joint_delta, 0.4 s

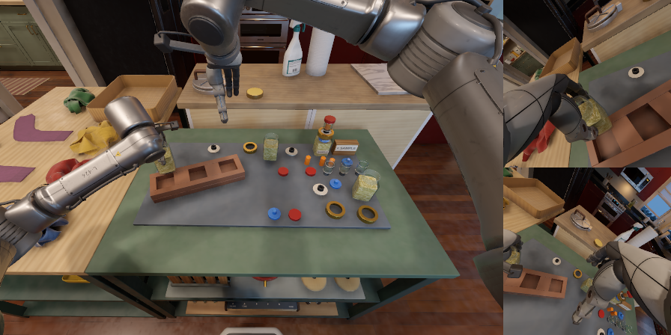R joints 99 31 -61 89 -114 95 -105, 607 72 338, 0 0 -100, 100 0 0, 104, tips 9 -10 133, 25 112 135, 7 113 135, -11 113 131. L joints 38 50 -36 120 31 -99 72, 642 292 139, 0 -1 -100, -94 -35 0, 53, tips 13 -16 134, 25 -85 136, 7 -86 135, -11 -86 131. Torso joints 680. Base. Head 0 46. Camera 137 2 599, 69 0 -72, 0 -100 0

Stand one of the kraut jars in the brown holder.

R499500499500499499500500 L457521515574505472518485t500478496i498512498m500507499r500503500 T501 B500500500
